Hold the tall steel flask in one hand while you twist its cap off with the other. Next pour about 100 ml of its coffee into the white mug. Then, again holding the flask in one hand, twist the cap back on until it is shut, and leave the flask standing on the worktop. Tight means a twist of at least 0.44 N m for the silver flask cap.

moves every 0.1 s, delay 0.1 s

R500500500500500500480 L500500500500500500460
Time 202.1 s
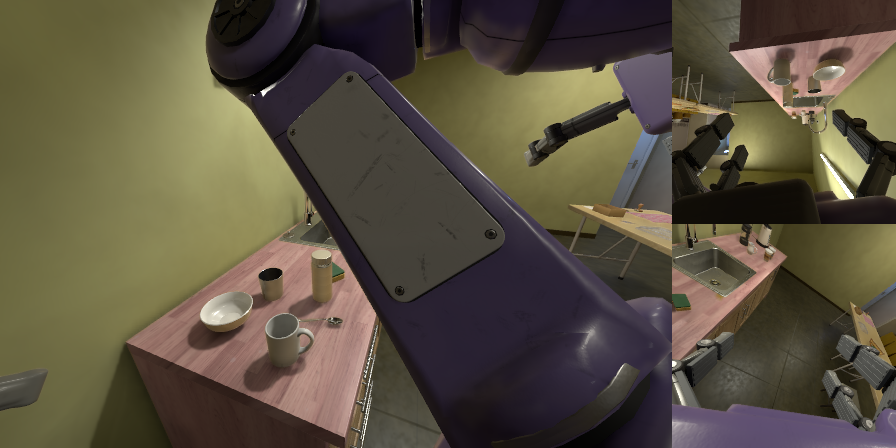C521 R586502330529548583594471484128e490485308 L428553282540557572409517537128e387521155

R498501502 L500500500500500501460
R495502504500501500500 L501500501501501502460
R488504509500503500500 L501499502502503503500
R481506516499505501500 L501499502503505505500
R474510522499507501500 L502500503504506508500
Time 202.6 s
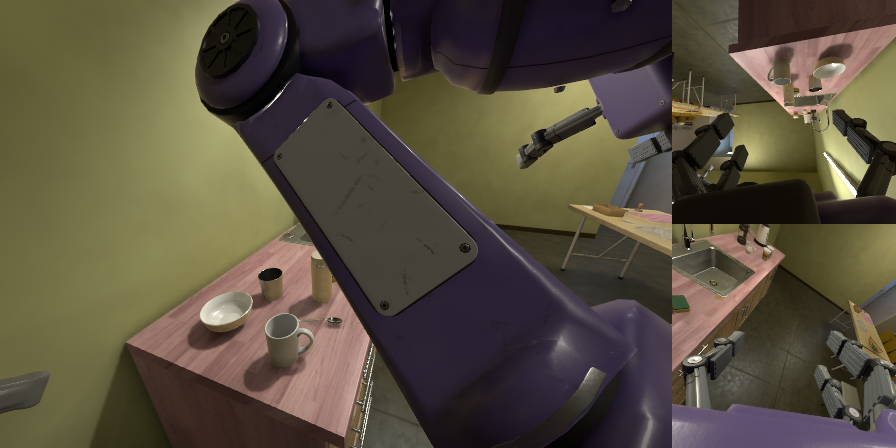C521 R582504333531548582594471481108e486490309 L428553282540557572409513540128e387520155

R469513526500508500500 L503499504506508510500
R466516529502508500500 L504499504506509511460
R465518531503507500500 L504499504506509511500
R466521531504506500500 L504499504506509512500
R467523531505506500500 L504498504507509512500
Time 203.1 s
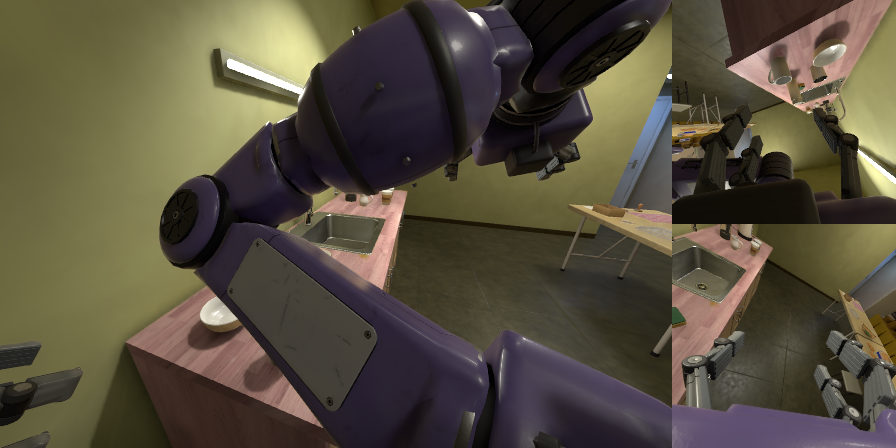C521 R564512348543547577590472467108e469524310 L431552284540557572417490554087e387518157

R468524530506505500500 L505498504507510511500
R469526530507503500500 L505499504506510511500
R471528530508501500500e494559475 L504499504506509512500
R473531529510500499500e498559470 L504498504506509512500
R475533528511499498500e506564471 L504498504506509512500
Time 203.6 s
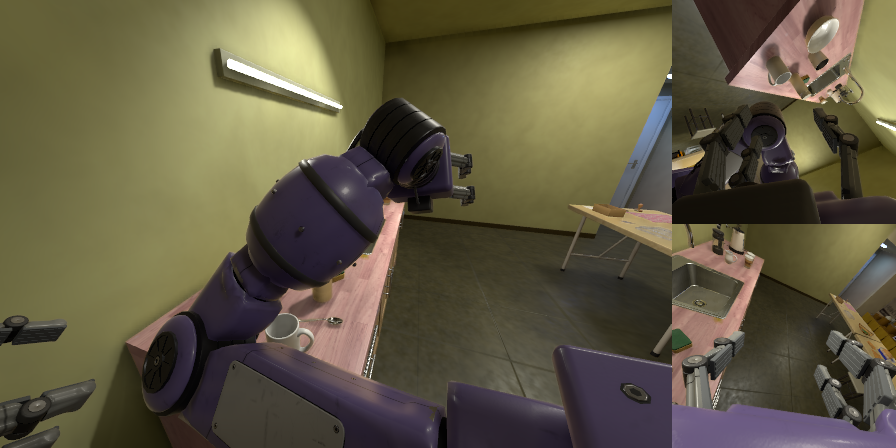C521 R547527365548536580588477457108e461562299 L433551287539558572433464565087e387514160

R477535527512498498500e521573478 L504499504506509511500
R479536526512495498500e537581483 L505499505506510511500
R480539526513493498500e551582483 L505499505506510512500
R482540524513491498500e558577477 L505498504506509512500
R484541521513488497500e563568473 L504498504506509512500
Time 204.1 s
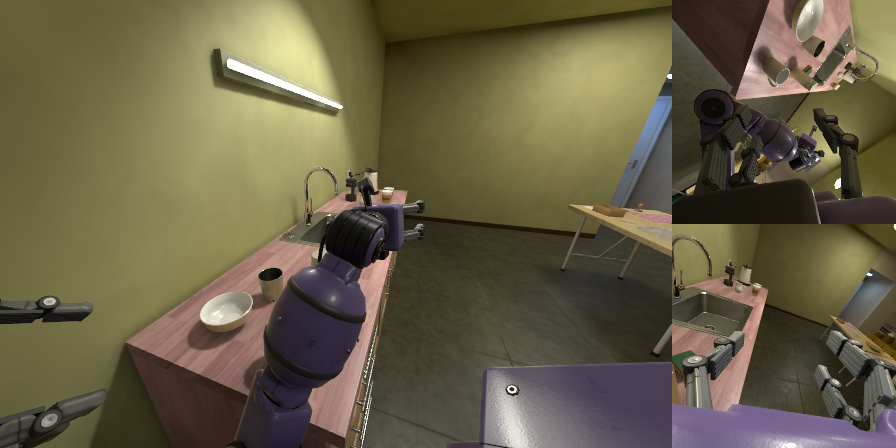C521 R534548380543515589590484459108e476603286 L435551289539559571457444571087e387511164

R486540518512486498500e563556470 L504498504506509512500
R488539515511484498500e561545470 L505499504505509511500
R490535513509483498500e568538475 L505498504505510511500
R491534510507483498500e575532480 L504499504506510512500
R492531508505482498500e583524485 L505498505506510512500
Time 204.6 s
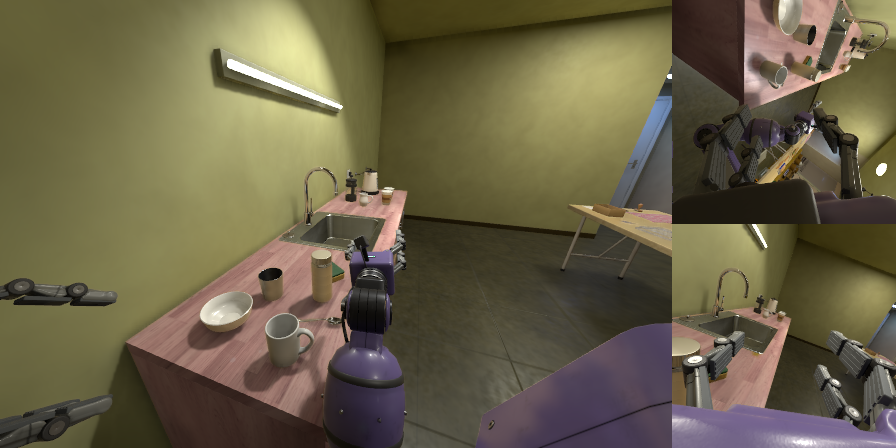C521 R527569389518495598598487482108e510632271 L438550291539560570485429569087e388508168

R492529506503481498500e591516491 L505499504505510511500
R493524504502481498500e607504501 L505499504505509511500
R493522503500482498500e624487512 L504499504505509511500
R492520501497482498500e627465522 L505498504506509511500
R491518500496482498500e616446528 L505499504505509511500
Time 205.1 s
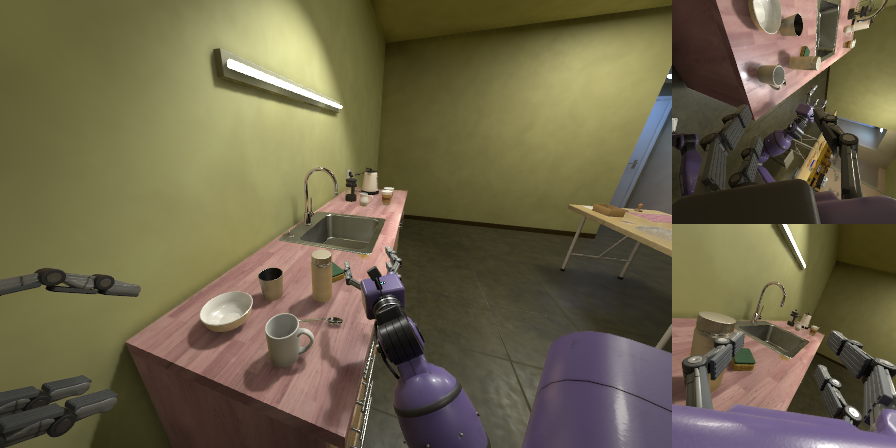C521 R523585391484492598598486514108e563637268 L440549294538561569514422561087e388505171

R490516500494483498500e601432533 L504499504505510511500
R490515500493483497500e583422536 L503499504505510511500
R489513500492483497500e565416537 L504499504505510512500
R488511499490484498500e548414537 L505499504505510512500
R487510499489485498500e531416537 L505498504505510511500
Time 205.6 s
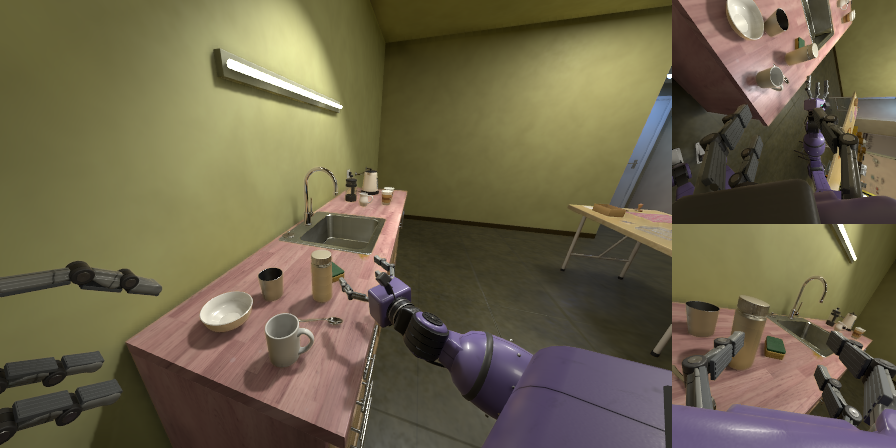C521 R518594390454505589588487546108e612601284 L443548296538563568543423548087e389502175

R487510500489486498500e517421535 L504499504505510511500
R486509501489487498500e505431532 L503499504505509510500
R486508503489490498500e496444529 L503499503504508509500
R486508504490492498500e491458525 L503499503504507508500
R486507506492494498500e488471522 L503499502503506506500
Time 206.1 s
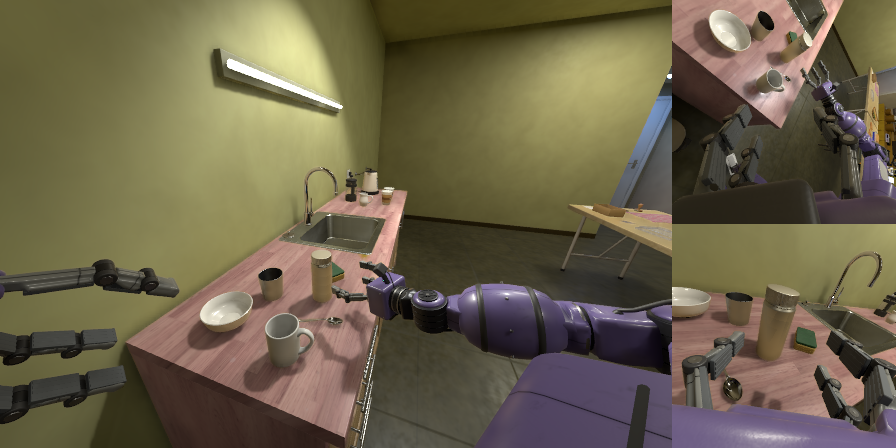C521 R510599391436524573574497567108e620563302 L445548298537564567564430532087e390500179

R488507507495496498500e488482518 L502499501502504504500
R492505506e491492512 L501499501501502503500
R496503504e496496506
L501500500500501500500
R500499500500500500500 L500500500
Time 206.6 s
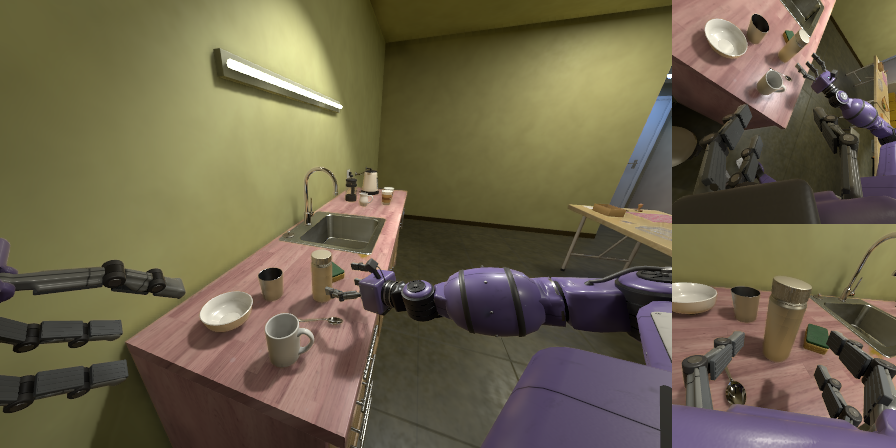C521 R506602393433529568571500571108e615554310 L446547299537565567570434526087e390499180

L499500500500500500500
hold
hold
R495504504e495500506 L497500492503501500500
R490508508e489503512 L493499482506503500500
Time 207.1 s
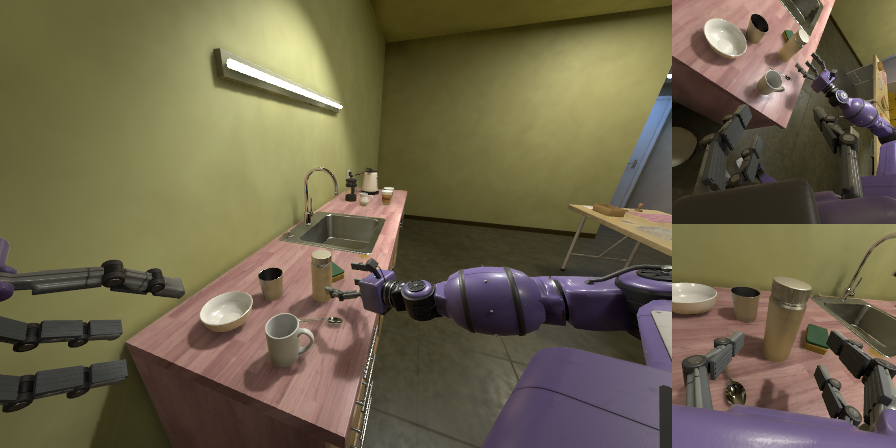C521 R505602394433529568571500571108e615554310 L446547298537565567571434525087e390499180

R483512514e483506518 L487500471510506500500
R478515519e478510522 L484500464514508501500
R476515522e475512523 L485502465515510502500
R477514521e475510521 L488503470513511503500
R484510516e481506515 L492504480509509503500
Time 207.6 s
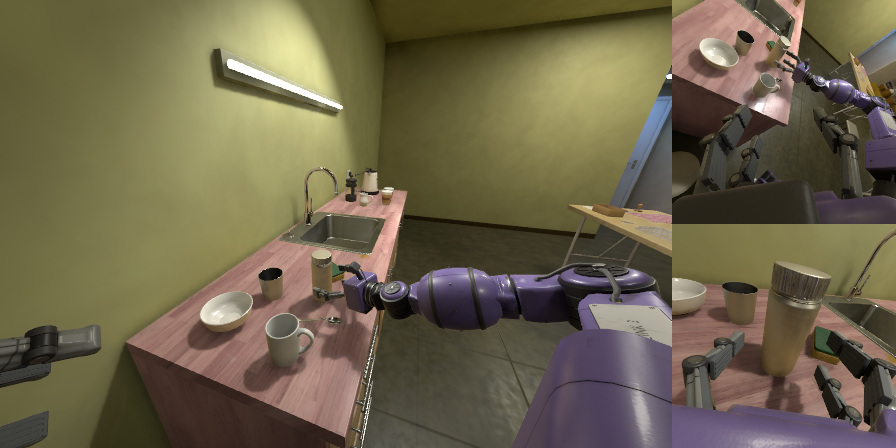C521 R494610403432529568571500571108e605559321 L439547282545549574574433499087e387518157

R491506510e488503509 L496503489506507502500
R494506507e492502507 L497503492505506503500e499518492
R493504507e492502506 L497502493505505503500e497526495
R493503506e492501506 L498503495504505502500e494528499
R494502505e493500505 L499503497503505502500e494525503
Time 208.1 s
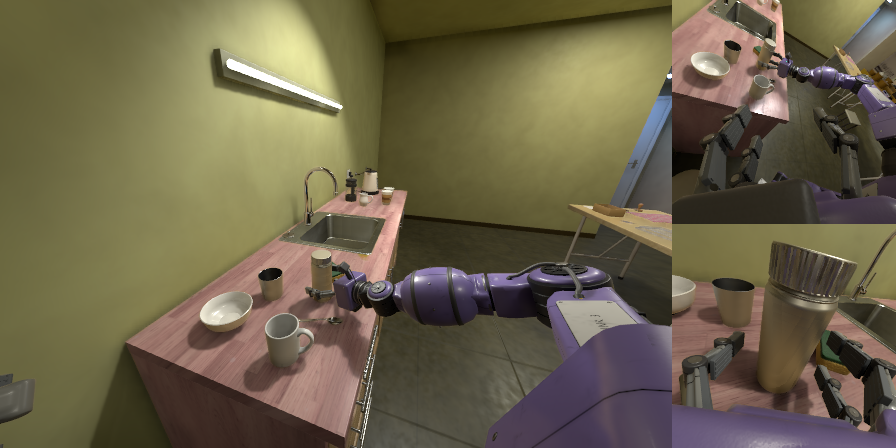C521 R489613409432529568571500571108e597562326 L436549275552542574576438482087e388531147

R497502503e496500503 L501502499501504502500
Le497507502
L501500500500500500500
R500500499500500500460
R499499500500500500460
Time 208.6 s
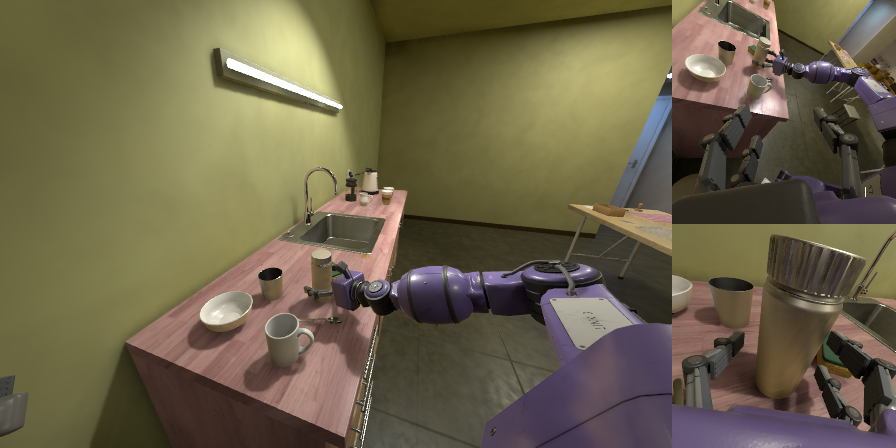C521 R488613410433529568571500571108e595561327 L437549275555542572576440477087e386538149

R500501500500500500460 L499500500
hold
R500500500500500500460
R500500500500500500460
R500500500500500500460
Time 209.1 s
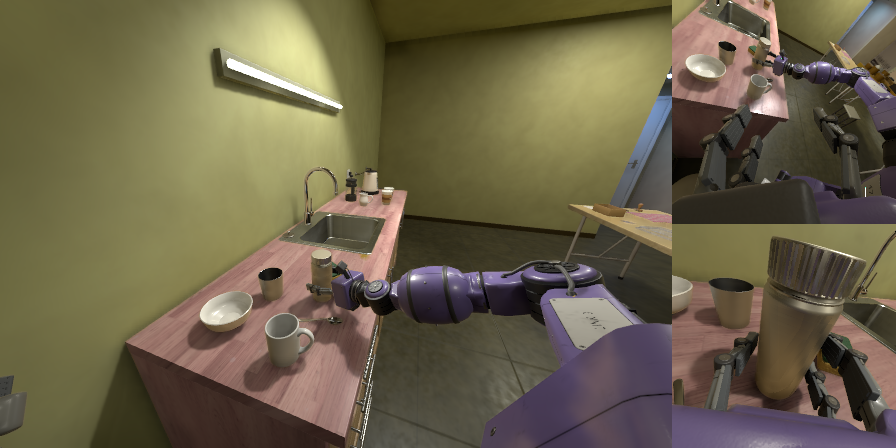C521 R488613410433529568571500571068e595561327 L436549275555542573576440477087e386538148

R500500500500500500460
R500500500500500500490
R500500500500500500490
R500499500500500500490
R500494500 L500502500502503502500e496513504
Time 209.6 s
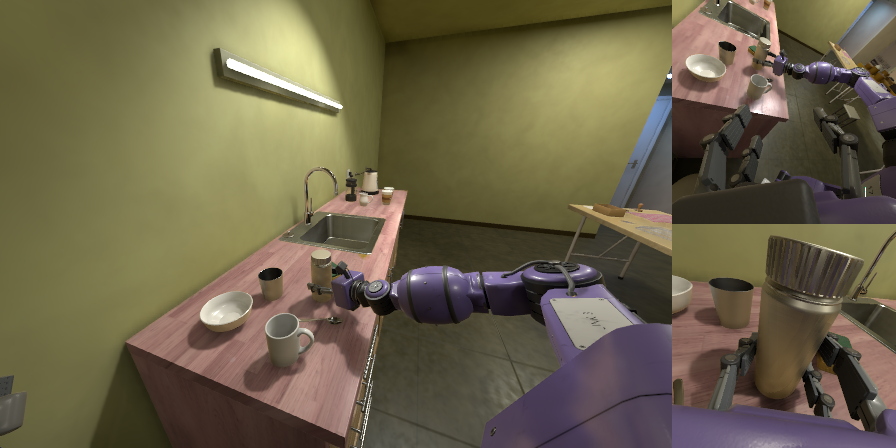C521 R488613410433529568571500571066e595561327 L436549275555542573576440477087e386538148

R500486500e500483502 L502504500504507505500e490532513
R499479501e500476504 L503505501504509507500e489541521
R500477500e500474503 L506506505504511508500e486539531
R500476500e500474502 L510506509503512509500e485533538
R500484500e500483501 L508504508501508507500e490519530
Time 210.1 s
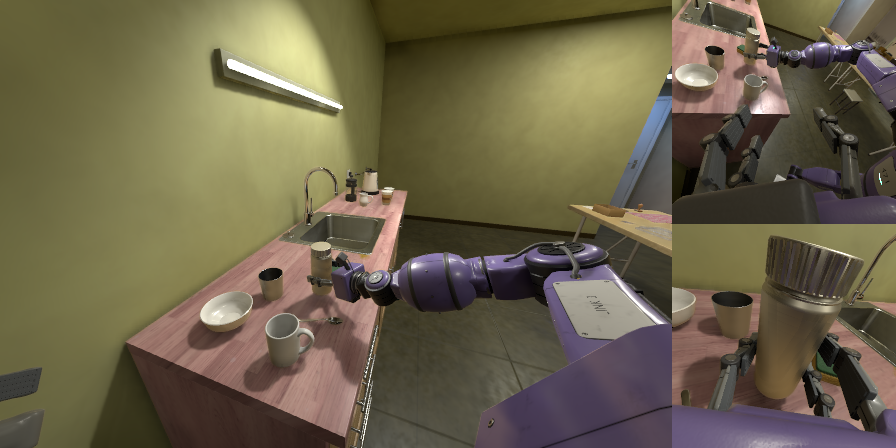C521 R488605410433529568571500570066e595553328 L439552276561544566578450461087e381554158

hold
L500500499
hold
hold
R500499500
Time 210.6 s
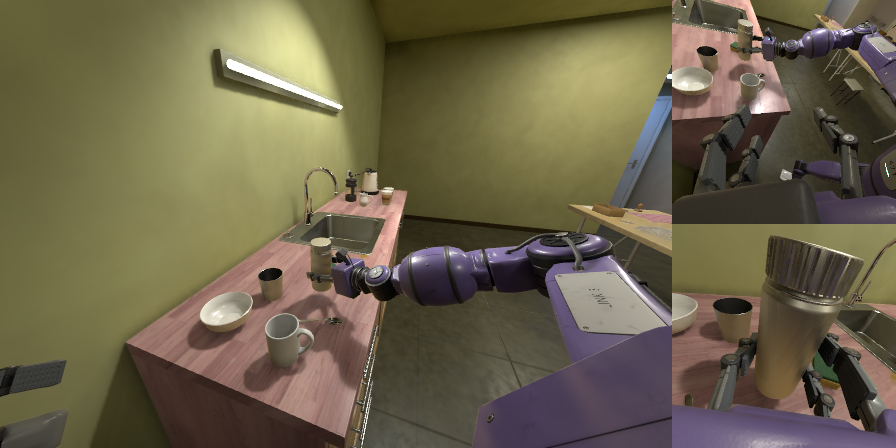C521 R488602410433529568571500571066e595549329 L440553278562546563578454458087e378559165

R500498498 L501500501
R501497495500499500500 L504500504e498500508
R502495490500497500500e504491497 L508500510500500501500e495502519
R502493484500495500500e507486495 L513500518499500502500e491507533
R504491478500493500500e511485491 L518500524498500503500e491510552
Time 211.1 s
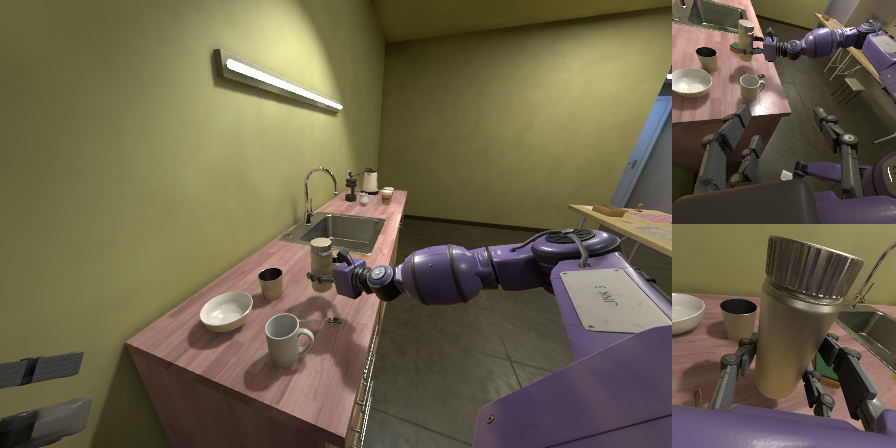C521 R488601407431529566569500573066e596547328 L442553281561547563578455458087e377560169

R505490472500491501500e514485488 L524499530496500505500e490505565
R506489468500489501500 L528496534495501507500e492491572
R506489465500488500500 L530495536494501508500
R505490468500489500500 L528495532494500508500
R503494478500493500500 L519496520496500506500
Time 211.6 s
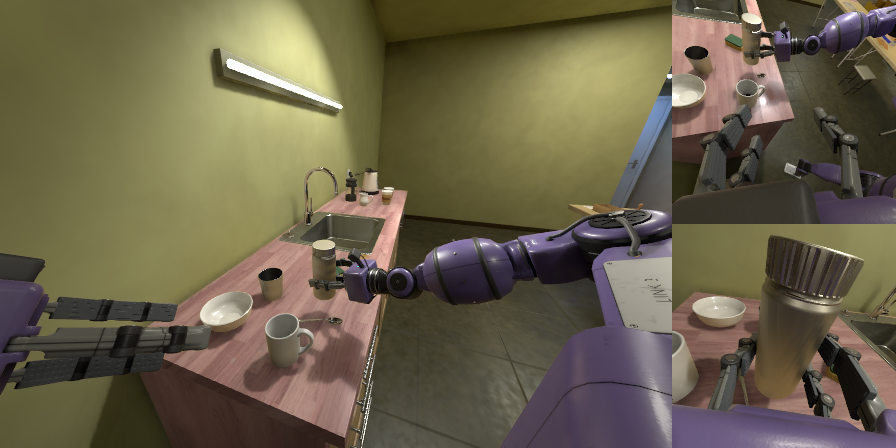C521 R491596390420529552554500584066e603537321 L457552299556560557583460460087e373558205

R501496487500496500500 L510497511498500504500
R500496490500497500500 L506497508498500503500
R501496490500497500500 L507497509498500502500
R497499488500496501500e503501497 L509497509498500502500
R487502482499494501500e517543492 L509498508498500503500
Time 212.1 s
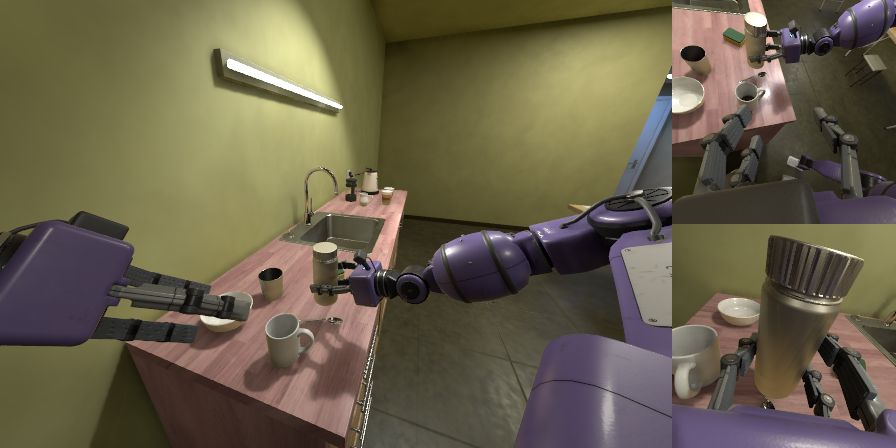C521 R492594383416529545547500588066e604529318 L463550306552566553585464462087e376551223

R495499487 L508498509498500503500
R513491491501497500500e535583463 L514495514496500505500
R514490479501493499500 L522492523492501509500
R518489468501490501500 L531491530490501511500
R512488462501488502500 L534489531489501513500
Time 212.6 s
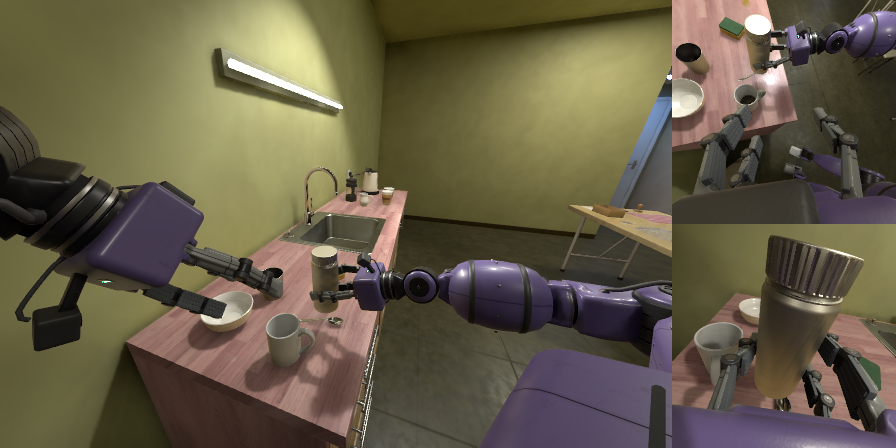C521 R494592373412531536538500593066e617559307 L472548316545577545588470464087e383543241

R504490461501487501500 L529489528489501513500
R503491461500487501500 L526490526489501513500e546456540
R504492463500488501500 L526491524489501513500e549458534
R505494467500489501500 L527491523489502513500e554465532
R504496472500491501500 L526495521489502512500
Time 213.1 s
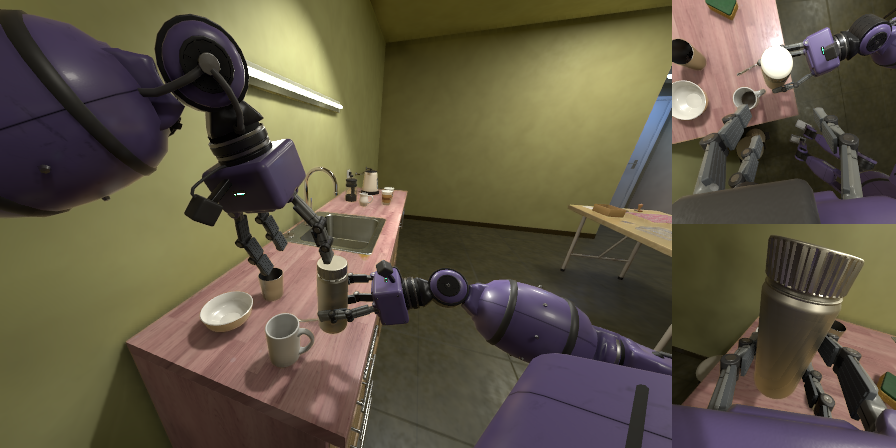C521 R498588352406530516516500599066e622578291 L487542331524594525593485467087e408520267

R501497477500492501500 L523498520489502512500
R500497483500494500500 L521501518490502511500
R501498489500496500500 L519506515491502510500
R501499494 L515512511493502508500
R500499497 L509516507496502505500e523497505
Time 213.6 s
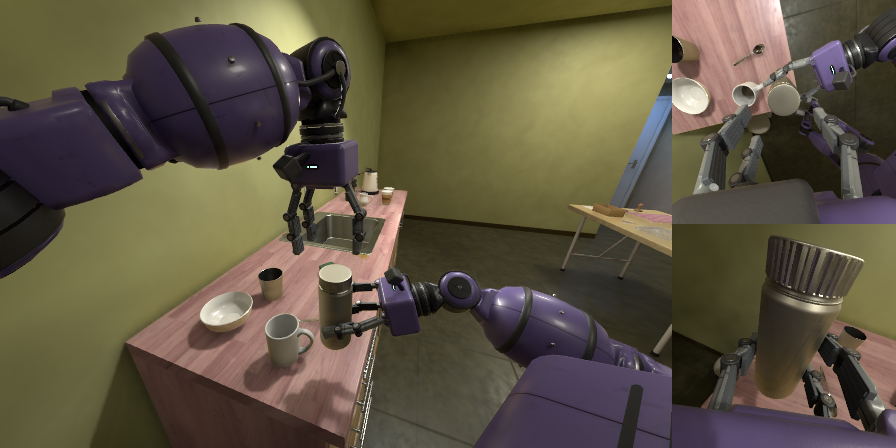C521 R500588343405529505505499600066e623582286 L499543341504600503594497465087e439510281

L504516504498501503500e510496500
L501512501
L500506500
L500502500
L500500500500501500500
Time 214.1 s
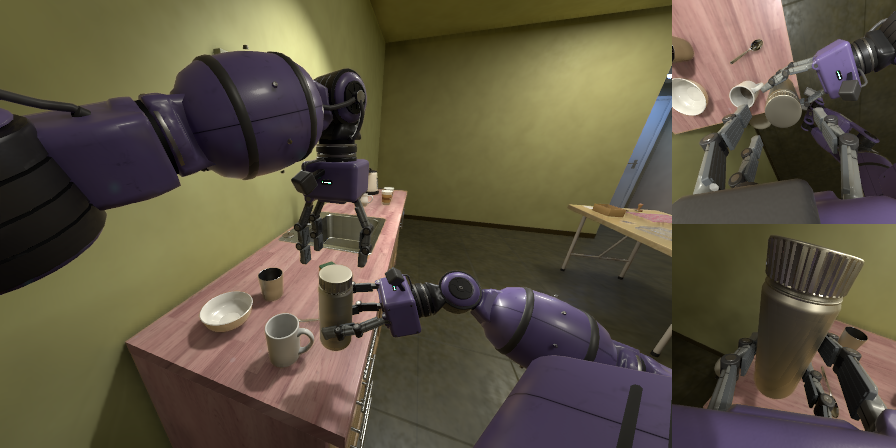C521 R500587342405529505505499600066e623582286 L501550342500600500593500464087e446509282

R500499500
hold
L500503500
R500499500 L501509499
L501516499
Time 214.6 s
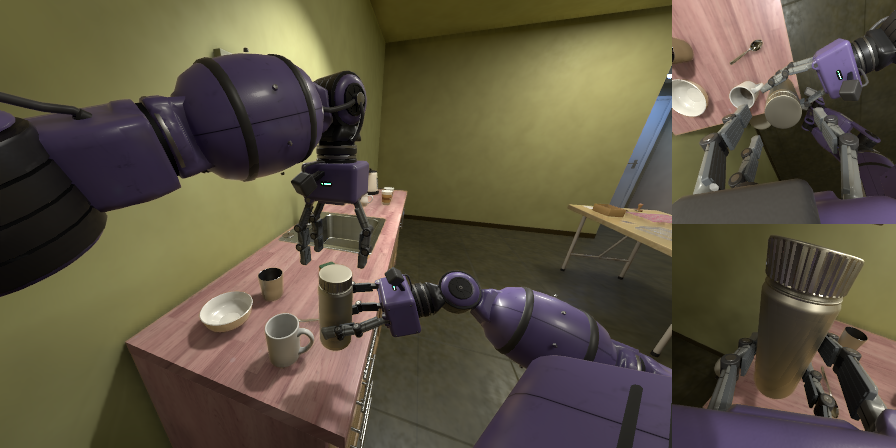C521 R500587342405529505505500600066e623582286 L501551342500600500593500463087e446510282

L501520499
L500519500
L500514500
L500508499
hold
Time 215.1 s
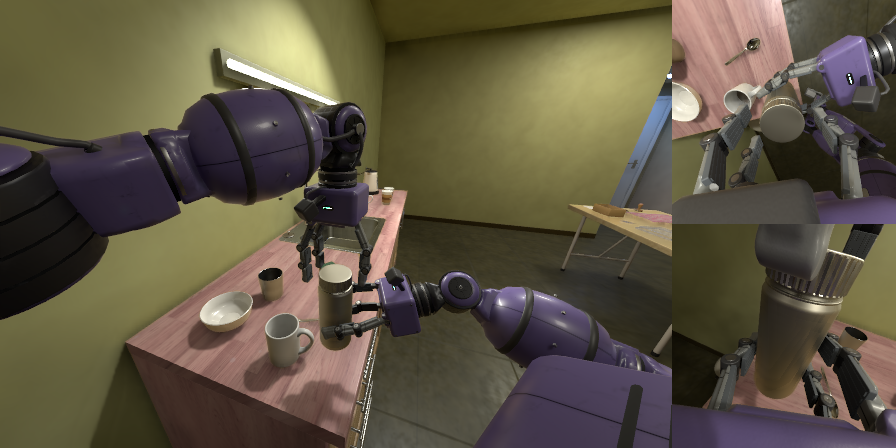C521 R500587342405529505505500600066e623582286 L502560342500600500593500463087e443514283

hold
L500500500500500500460
L500500500500500500460
L500500500500500500460
hold
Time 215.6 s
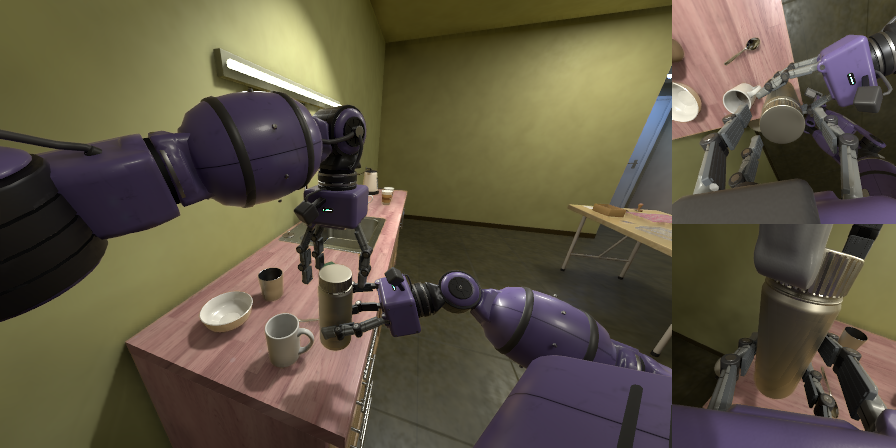C521 R500587342405529505505500600066e623582286 L501560342500600500593500463083e443515283

L501500500500500500460
L501500500500500500460
L500500500500500500490
L500500499500500500490
L500500499500499500490
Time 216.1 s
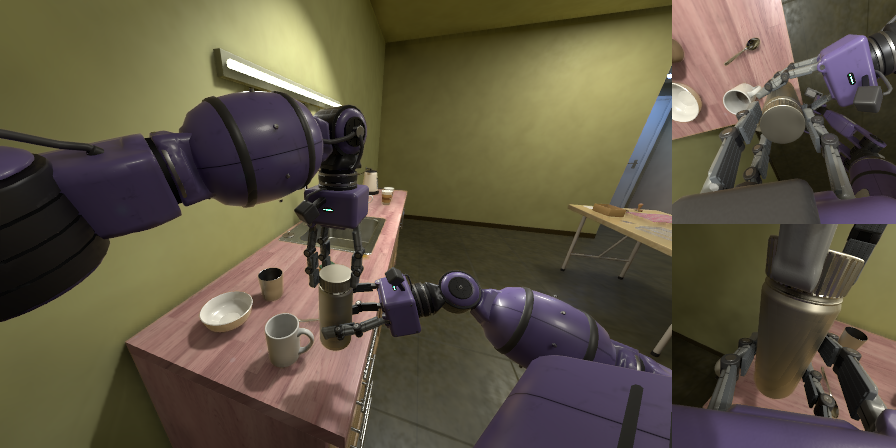C521 R500587342404529505505500600066e623582286 L501560342500600500593500463057e443515284

hold
hold
hold
hold
L500500500500496499500
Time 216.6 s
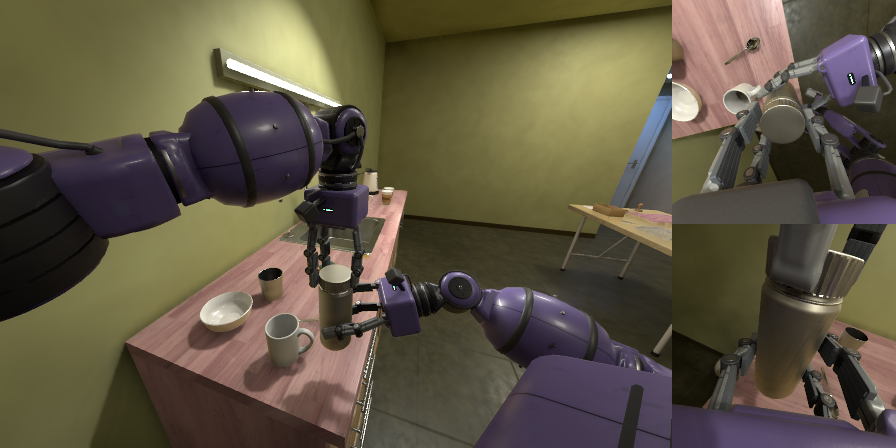C521 R500587342404529505505499600066e623582286 L502560342500600500593500463057e443515283

L500500500500491499500
L500500500500484500500
L501500500500476500500
L501499500500467500500
L500499501500459500500
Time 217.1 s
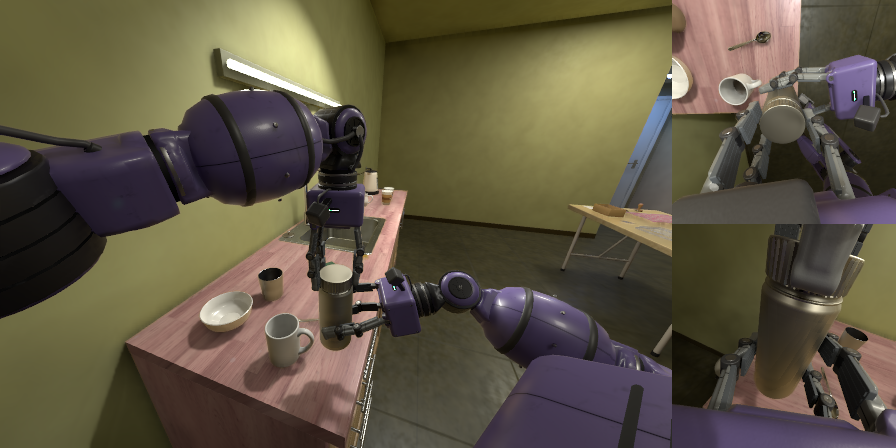C521 R500587342404529505505499600066e623582286 L502560342500600500600500493057e443514283

L500500501500454500500
L500500501500450500500
L500500500500449500500
L500499500500449500500
L499499500500448500500e501489496
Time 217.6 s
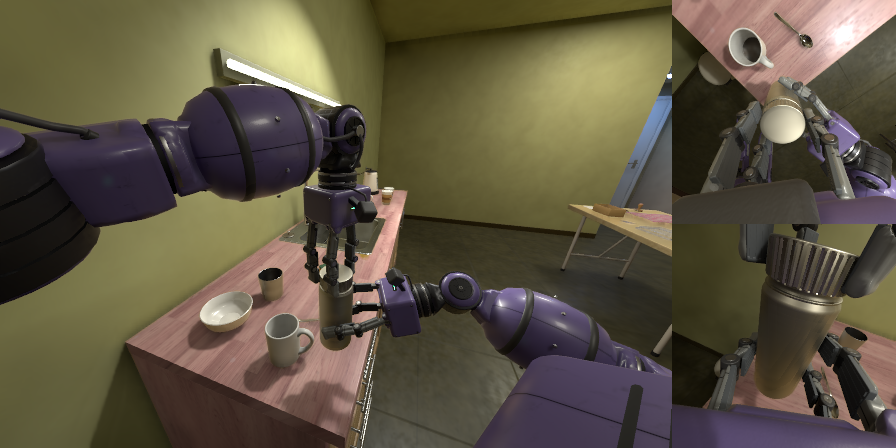C521 R500587342404529505505500600066e623582286 L501560343500600500566500576057e444511282

L499500500500448500500
L499500500500449500500
L499500500500449500500
L499499500500448500500
L500499499500448500500
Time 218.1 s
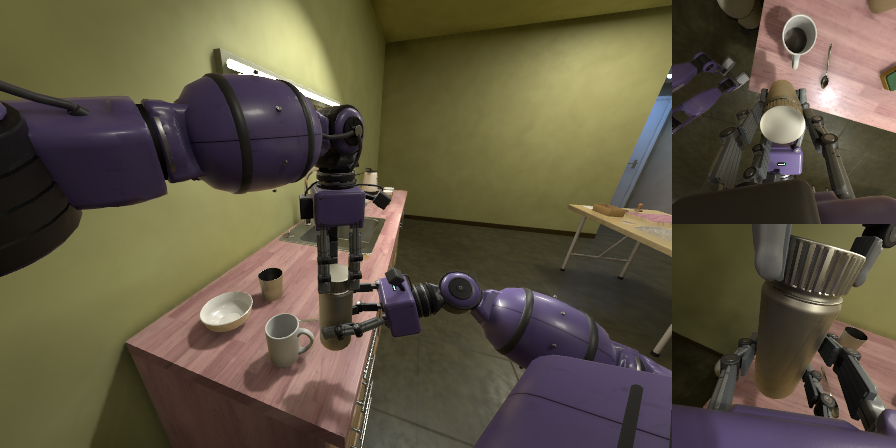C521 R500587342404529505505500600066e623582286 L501560343500600500472500596057e444507281

L500499499500449500500
L500500499500449499500
L500500499500448499500e502488495
L500500499500448500500
L501499498500449500500
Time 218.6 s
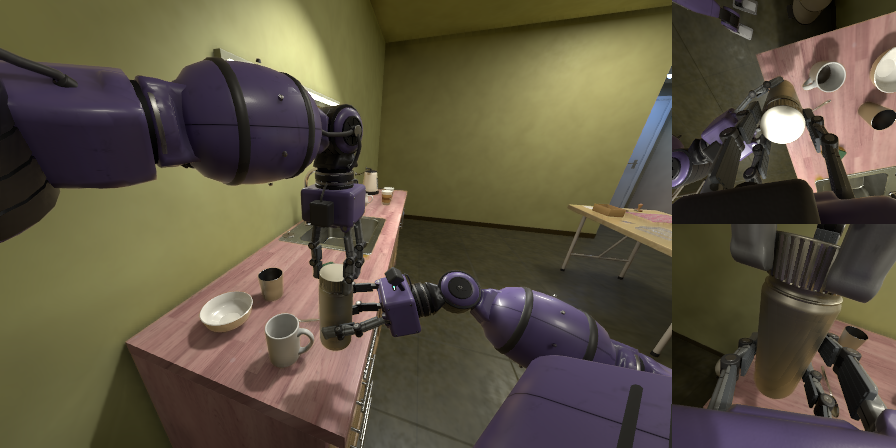C521 R500587342405529505505500600066e623582286 L500560342500600500404500528057e445501279

L501500498500449499500
L500499499500448499500e499498499
R499499500500500500500 L500499499500448499500e498501500
L501500500500449500500e498503500
L502499499500449500500
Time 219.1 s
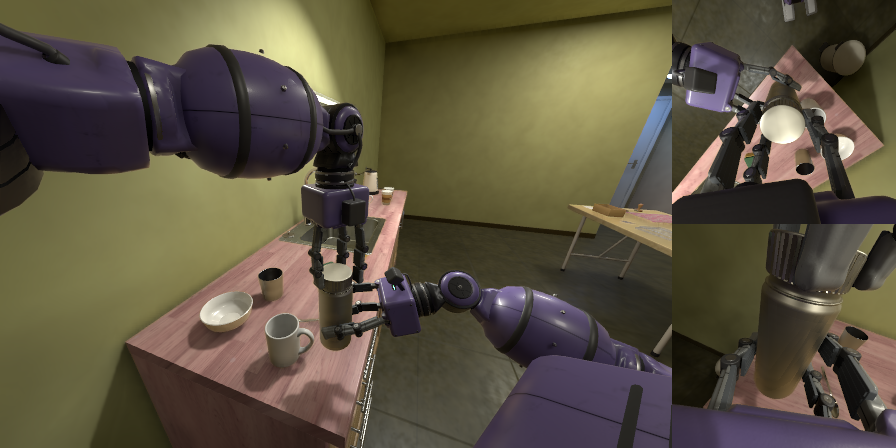C521 R500587342405530505505500600066e623581286 L500559342500600500425500434057e447498277

L502499499500450500500e498502500
L501500499501454499500
L500500500500466499500
L500498500500479500500e500502501
L501492500500490500500
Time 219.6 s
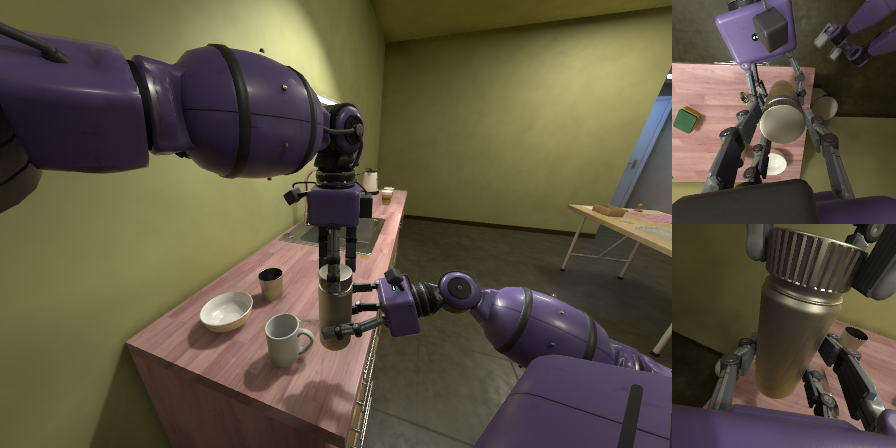C521 R499587342405529505505500600066e623582286 L501559342500600500495500400057e447498277

L500485500500497500500e501500500
L500480499e502497499
L500480499e502499500
L500484500e502501501
L500492500e501504502
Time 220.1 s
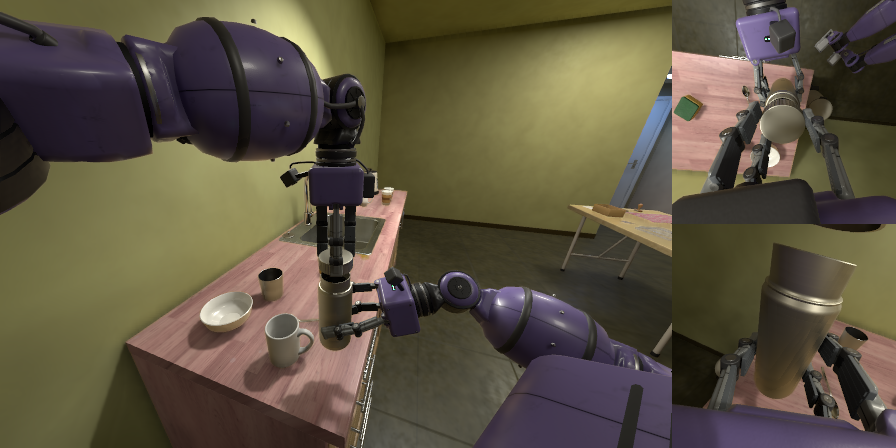C521 R499587343405529505505500600066e623582286 L501550342500600500501500400057e447498277

hold
hold
hold
L515492497e510503504
L530485495e521507507
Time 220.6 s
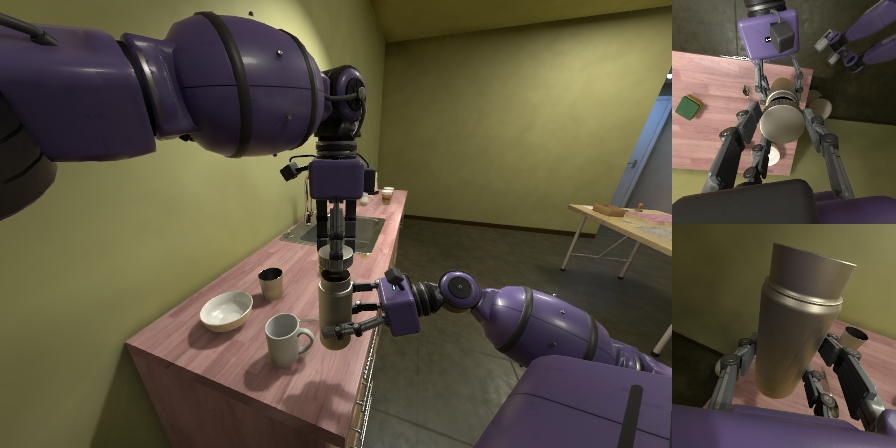C521 R500587342405529505505500600066e623582286 L502548342500600500501500400057e447498277

L538487494e528506507
R502499499 L536494494e527508507
L522497496
L506500498
hold
